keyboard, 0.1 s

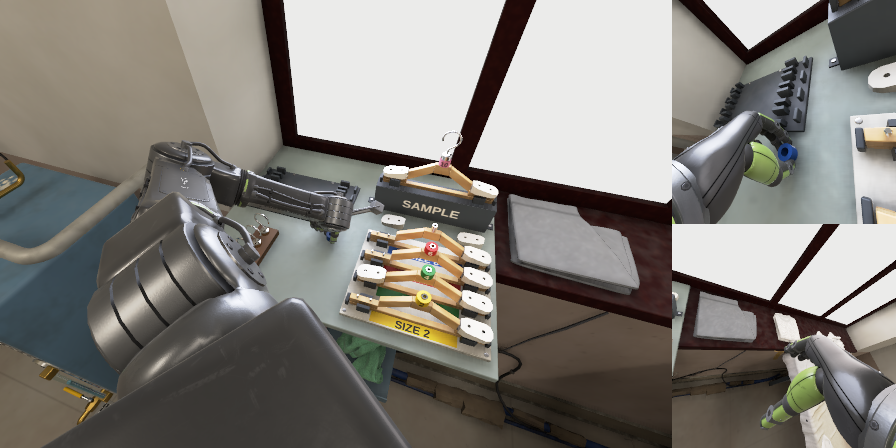R 518 242 154, 0 100 0, 81 0 59, 96, tips 15 -12 123, 21 106 124, 4 106 125, -13 107 122, -28 104 102. L -15 639 534, 0 100 0, 27 0 -96, 18, tips 15 -31 123, 23 -65 125, 6 -63 124, -10 -40 63, -21 -39 57. Base. Head 54 48. Camera 641, 0 74 67, 100 0 0

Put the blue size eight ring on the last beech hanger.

L> x15 thumb 0 2 2 ring 0 0 -1 little 0 0 -1
